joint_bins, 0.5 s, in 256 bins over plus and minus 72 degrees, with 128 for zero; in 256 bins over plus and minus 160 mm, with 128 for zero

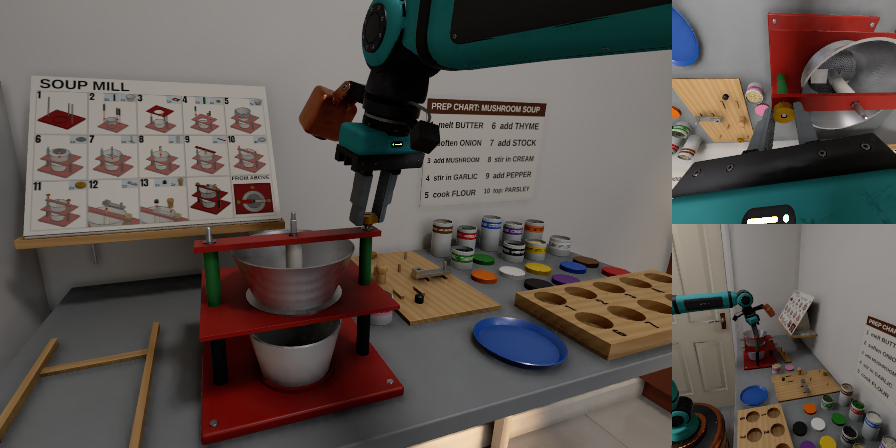R joints -14 -15 101 2 79 -9, 537 132 236, 23 10 -97, -39 92 0, 27. Base. Camera 65 265 353, 95 -18 -26, -18 -98 1

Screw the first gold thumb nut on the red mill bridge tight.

127 133 123 125 140 129 95 128 128 128
